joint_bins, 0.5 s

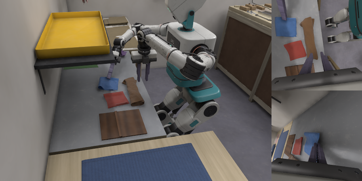R joints 76 49 -83 105 -95 39 -117, 549 -58 28, 39 66 -65, -1 -70 -72, 3. L joints 113 50 -90 114 113 -96 -24, 382 184 141, 0 -7 -100, -100 2 0, 33. Torso joints 212. Base. Camera 657 1172 756, -19 -80 -56, -97 22 1

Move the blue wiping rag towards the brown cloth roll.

127 129 128 128 128 127 127 36 128 128 128 128 128 128 128 67 128 128 128 128
